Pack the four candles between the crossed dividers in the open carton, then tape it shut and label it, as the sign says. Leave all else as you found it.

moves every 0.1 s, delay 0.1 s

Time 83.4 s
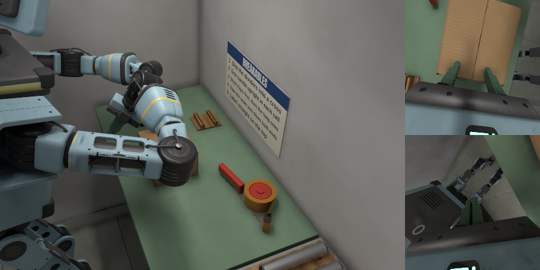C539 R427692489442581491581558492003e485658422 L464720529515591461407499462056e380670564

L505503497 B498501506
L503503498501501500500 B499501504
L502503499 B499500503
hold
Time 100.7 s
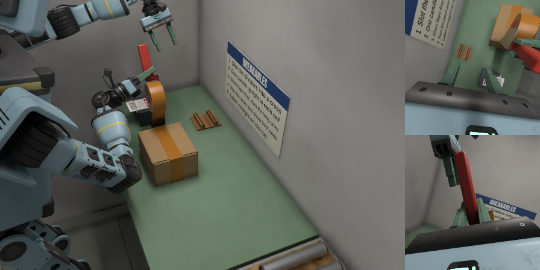C539 R456671560576466556533446423022e440705458 L469664583537589473413522456056e379634570

R484535536476500490500
R487536530477500491500e491492516
R491531519481499493500
R496523509486499494500
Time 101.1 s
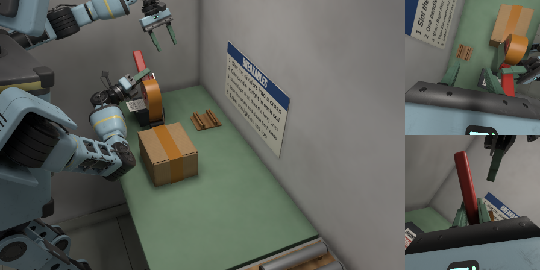C539 R449686577571477567522418448022e434701467 L469663583537589473413522456056e379634570

R500514501492500496500
R501508498496500498500
R501507497
R502509497
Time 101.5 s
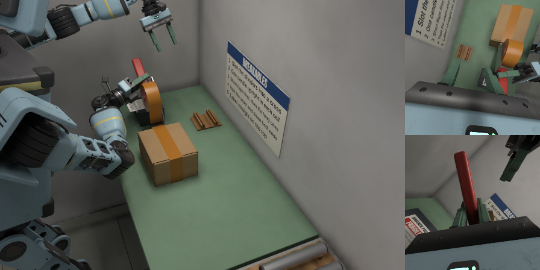C539 R448691578570480569520413455022e434701467 L469663583537589473413522456056e379634570

R502511497
R502513497
R502514498
R502514498
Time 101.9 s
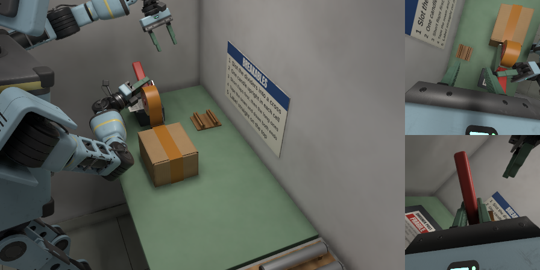C539 R448697578570480569520413454022e433702466 L469664583537589472413522456056e379634570

R501512498
R501509498
hold
hold
